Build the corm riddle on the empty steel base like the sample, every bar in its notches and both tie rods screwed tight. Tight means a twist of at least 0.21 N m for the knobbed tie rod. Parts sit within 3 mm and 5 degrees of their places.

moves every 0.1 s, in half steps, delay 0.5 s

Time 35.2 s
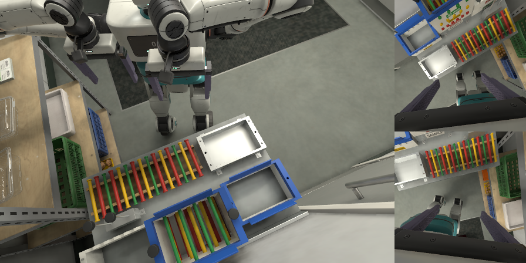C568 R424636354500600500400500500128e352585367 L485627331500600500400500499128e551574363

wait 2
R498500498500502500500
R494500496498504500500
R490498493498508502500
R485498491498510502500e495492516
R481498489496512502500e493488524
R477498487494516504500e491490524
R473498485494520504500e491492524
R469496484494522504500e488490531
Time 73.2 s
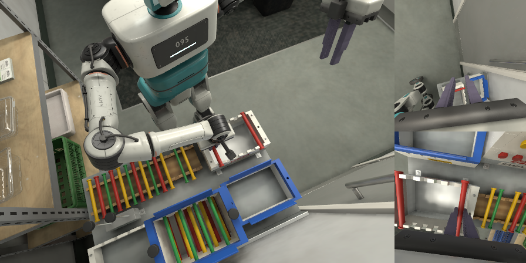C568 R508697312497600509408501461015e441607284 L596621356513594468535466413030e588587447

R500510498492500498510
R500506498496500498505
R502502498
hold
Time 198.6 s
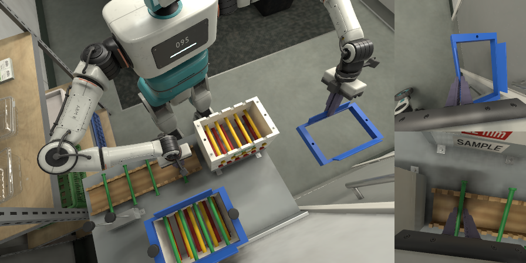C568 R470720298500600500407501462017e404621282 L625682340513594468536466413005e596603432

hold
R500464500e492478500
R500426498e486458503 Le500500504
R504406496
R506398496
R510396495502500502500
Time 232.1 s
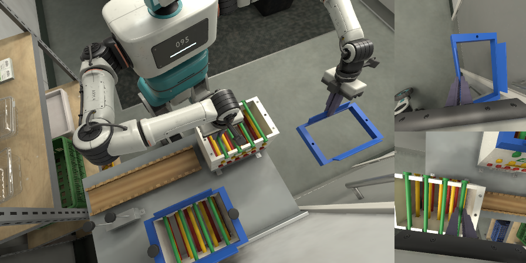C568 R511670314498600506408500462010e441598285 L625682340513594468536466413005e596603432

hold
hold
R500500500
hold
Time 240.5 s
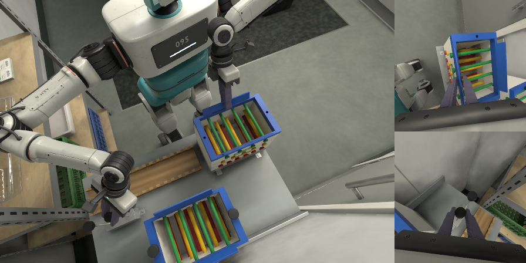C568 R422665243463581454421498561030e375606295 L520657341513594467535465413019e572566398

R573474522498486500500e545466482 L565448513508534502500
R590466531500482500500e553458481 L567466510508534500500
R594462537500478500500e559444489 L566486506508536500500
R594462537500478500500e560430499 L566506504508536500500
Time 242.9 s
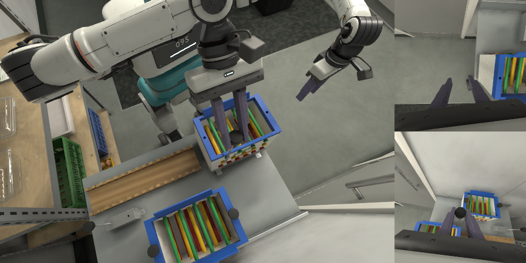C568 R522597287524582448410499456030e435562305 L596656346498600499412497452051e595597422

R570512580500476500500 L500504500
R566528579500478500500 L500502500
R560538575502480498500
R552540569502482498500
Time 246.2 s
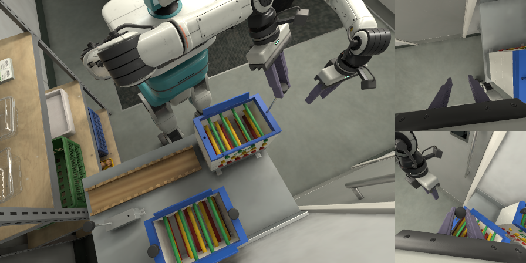C568 R559629331545582464439499421030e465570315 L603661346500600500408500462051e595599421

R500558500
R500542500
R500528500
R498518498
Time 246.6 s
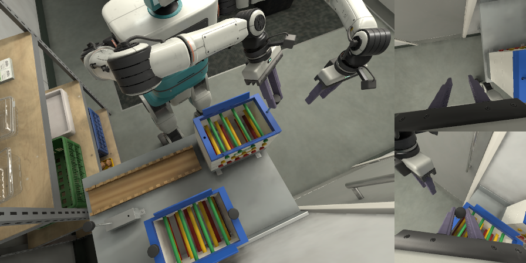C568 R559645331545582465439499421030e468575313 L603662346500600500408500462051e595599421

R500512498
hold
R500504500
hold
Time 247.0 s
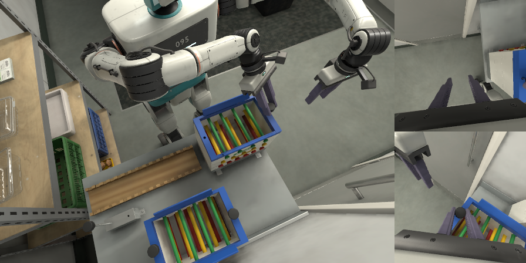C568 R559656332545582464439499421030e471579313 L603662346500600500408500462051e595599421

hold
R500504500500500500514
hold
hold
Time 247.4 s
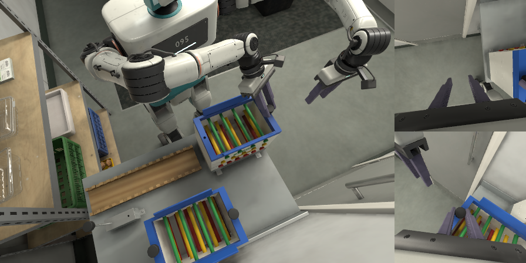C568 R559657332545582465439499421030e471580312 L603661346500600500408500462051e595599421

hold
hold
hold
hold
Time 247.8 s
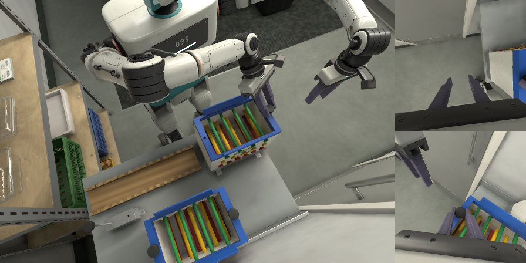C568 R559657331546582464439499421030e471580312 L603661346500600500408500462051e595599421

hold
R500468500
R500438498502500502506
R492444492502502502500
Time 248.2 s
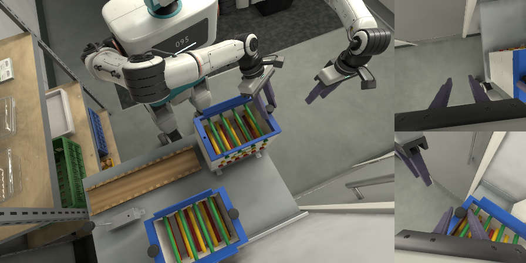C568 R559658331545582464439499421044e471580312 L603662346500600500408500462051e595599421

R481466483500504502500 L496498498
R454484464502508502500 L471488489
R429492450504512504500e442482463 L445474481
R413498441504516506500e432484462 L425458476
R409500441504516508500e430490462 L417448476
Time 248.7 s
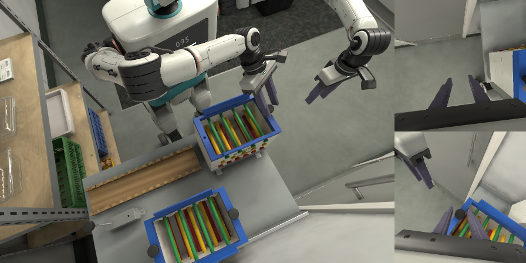C568 R559650331545582465439500421044e468576312 L603661346500600500408500462051e595599421

R411502441506518508500e428496462 L413450475
R411502441506518508500e426498464 L408460473
R409504441506520508500e424502468 L404472471
R409504443506520508500e424506472 L404484471
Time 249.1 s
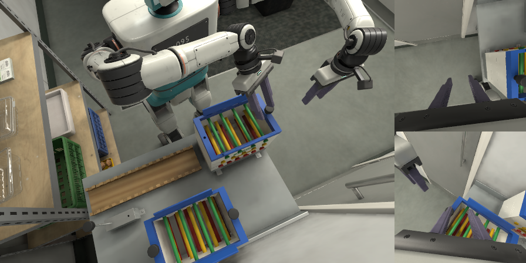C568 R547646322541584464433500425050e456573305 L595657343500600500408500462051e594596417

R411506443508522508500e423510476 L417500478
R411506443508524508500e423512480 L437516485
R411504443508524508500e423514484 L466536494
R411506443510524507500e423520486 L488550499
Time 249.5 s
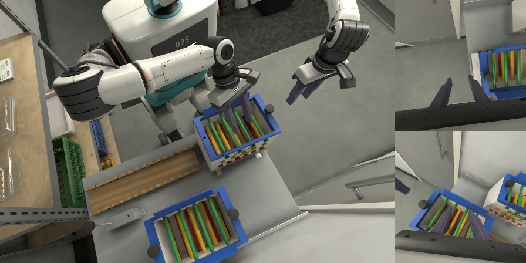C568 R527646309532587463424500435050e439572297 L575647338501600500408501462051e590590409

R413508443510526507500e423522490 L498546500
R411508443512526507500e426524496 L500532500
R411506445512526505500e426526500 L500518500
R409506445512528505500 L500510500
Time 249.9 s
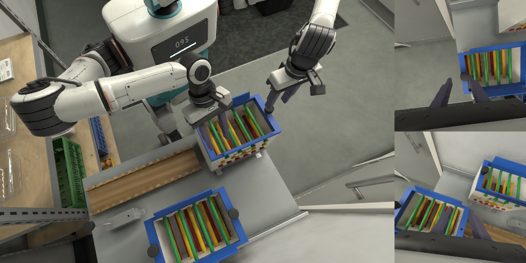C568 R506647296521591464414500449050e421575292 L558649333501600500408501462051e588588402

R411506445510528505500
R411506447512526505500 L502502500
R411506449512526503500
R409506449510526501500e441530517
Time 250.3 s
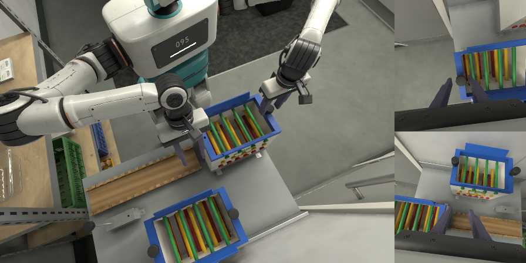C568 R486649284510595470406500466050e403581291 L558657333500600500408500462051e589591401

R409506449510524501500e447528519
R411504449510522501500e453530519
R411504449510522501500e461530516
R411504451510520501500e465528516
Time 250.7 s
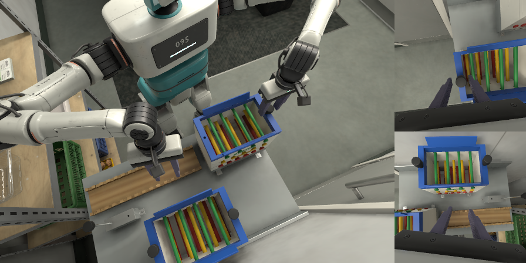C568 R466650272502598479401499486050e388590292 L558658333500600500408500462051e589592402

R411506451508520502500e469526516
R411506449506518502500e473522515
R409504449506516500500
R411506451506516500500
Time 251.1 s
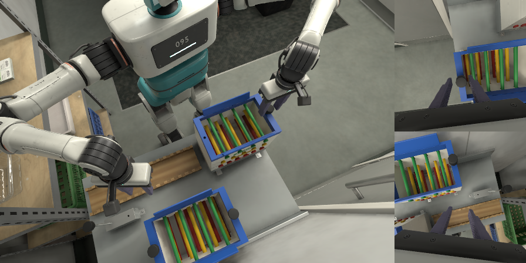C568 R446652260499599487400500505050e376597297 L558659333500600500408500462051e589592402

R419510452506514500500
R432512458506512500500
R456514470502510502500
R479516483500506502500
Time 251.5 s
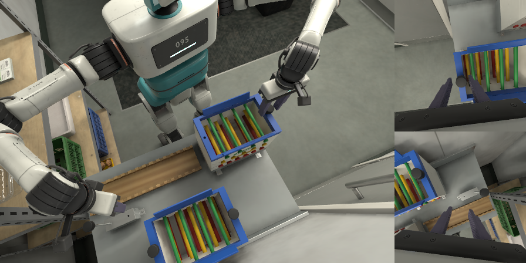C568 R426653249498600494402499519050e370602300 L558658333500600500408500462051e589592402

R494514492
R500508498
R500504500
hold
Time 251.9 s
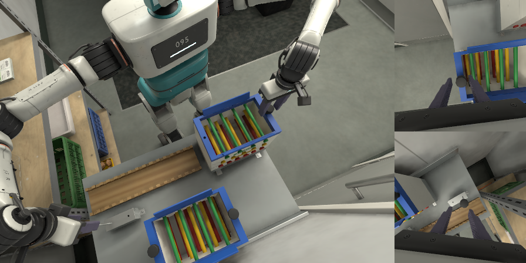C568 R409655239499600500404499529050e369604301 L558658333500600500408500462051e589592402

hold
hold
R500518500
R500536498500500498500
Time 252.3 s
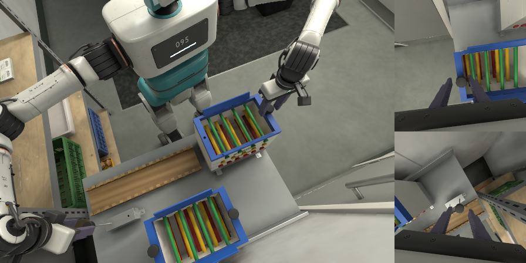C568 R407658238498600500405498530050e369605300 L558658333500600500408500462051e589592401

R498542498
R500538500
R500528502
R500516500
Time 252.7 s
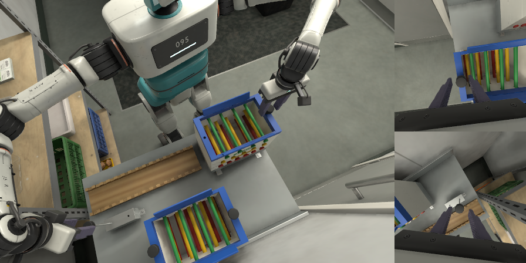C568 R407659238498600500405498530050e369605301 L558658333500600500408500462051e589592401

hold
R500502500
R500500500500500500460
R500500500500500500460
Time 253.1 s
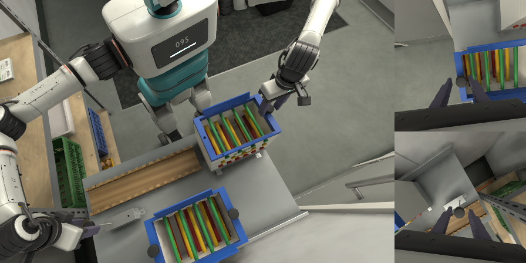C568 R407667238499600500405499530050e368608301 L558658333500600500408500462051e589592401

R500500500500500500460
hold
R500500500500500500469
hold
hold
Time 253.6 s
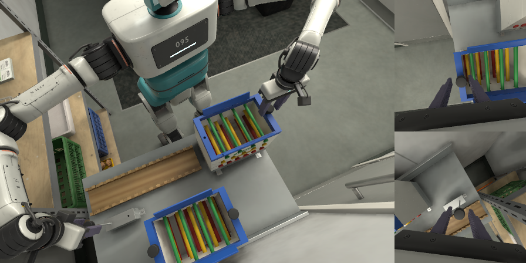C568 R407668238499600500405499530050e368608301 L558658333500600500408500462051e589592401

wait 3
R500464500 L500500500498454500500
R500430500e508474498 L500500500498408500500e494480504
R500418502 L500500500500394500500
R504424504500502502500 L500500500500394500500
R523448511502506502500 L498500500500394500500
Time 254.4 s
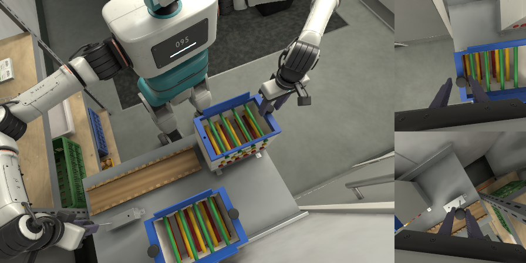C568 R407668238499600500405499530030e368608301 L558658333500600500408500462051e589592401

R545466522500512500500 L500500500500392500500e494482504
R564470535500518500500 L502500500498392500500
R578464544500522498500 L500498500498392500500e492480504
R583462550500524498500 L500500500500394502500
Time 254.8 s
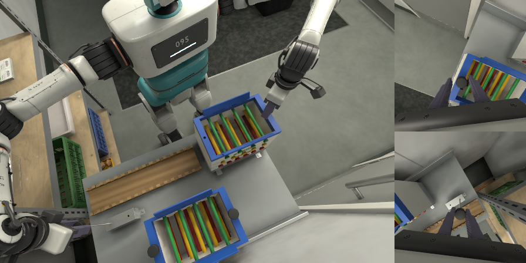C568 R407652238499600500405499531030e370603300 L558658333501600500459500409051e588588402

R581462552500526500500 L500500500500394502500
R577460556502530500500e528466493 L500500500500392500500e488478503
R571458562502532498500e526462497 L500500500500392500500
R564456565500534498500 L500498500498394500500
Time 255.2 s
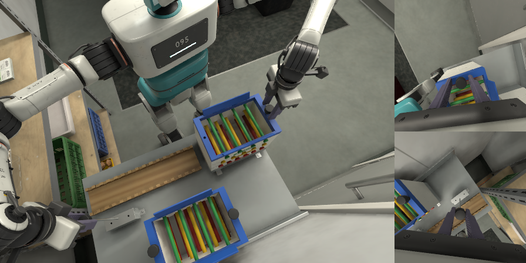C568 R421644245499600500410499543030e373598299 L558658333501600500540500408051e586584403

R560456567500536498500 L500500500498394500500
R554458567502536498500 L500500500500392500500e484476499
R552458565502536500500 L500500500500392500500
R549460563500536500500e528458507 L500500500500394500500
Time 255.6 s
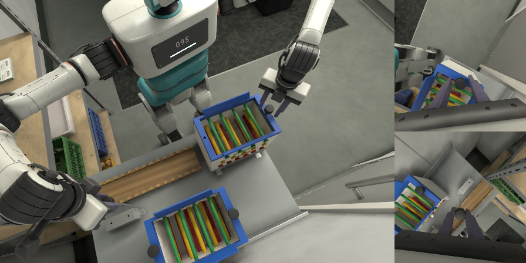C568 R438635258499600500421499562030e379591297 L558659333500600500594500467051e584580403

R553460563500536498500e531454510 L500500502500394500500e490484499
R557460561500536498500e537454510 L500498500500392500500e494492498
R561460559500536500500e547452512 L498500500500392500500e498500498
R567458557500536500500e555450515 L500502500500394500500
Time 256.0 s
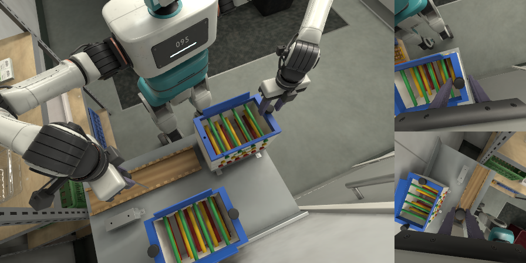C568 R450626273499600500441499581030e385583297 L558658333500600500588500547051e581575403

R573458556500536498500e559448519 L502500502500394500500e500500500
R575460556500532498500e565450523 L500498500500392500500
R579462554500530498500e569454526 L500500500500400500500e492492498
R581462552500528498500e574458530 L500500500500438500500
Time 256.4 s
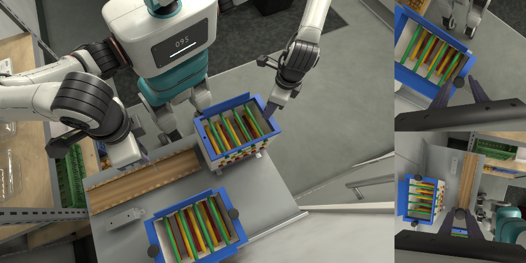C568 R463617286499600500466500594030e393573300 L558658333500600500525500597051e580573403

R579466552500526498500e576462532
R573476550500522500500e568472528 L500500500
R562490545500518500500e557480525
R544502532500514498500e537488518
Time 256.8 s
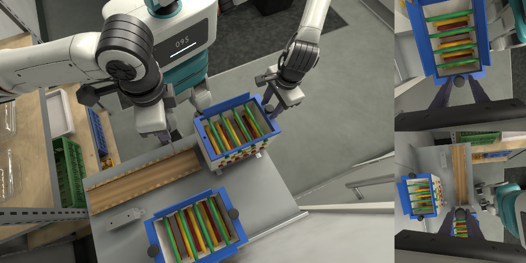C568 R480608299499600500491500600030e408561305 L558658333500600500448500586051e578571403

R523510521500508498500
R509512512
R502508504500502500500
R500504500
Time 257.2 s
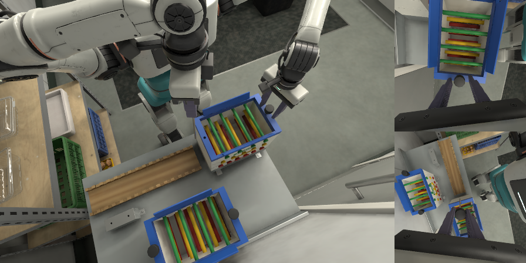C568 R496603310499600500508500600030e424554311 L558658333500600500441500580051e578571403

R500504500
hold
R500500498
hold
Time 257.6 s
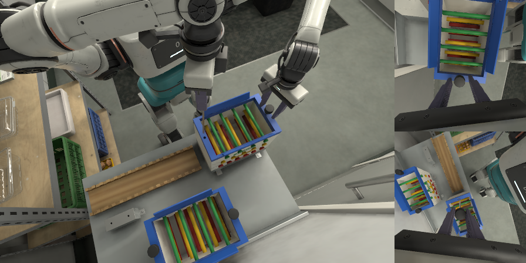C568 R499605313500600500512500599030e426554312 L558658333500600500441500581051e578571403

hold
R502504492
R501508484502500498500
R501512484
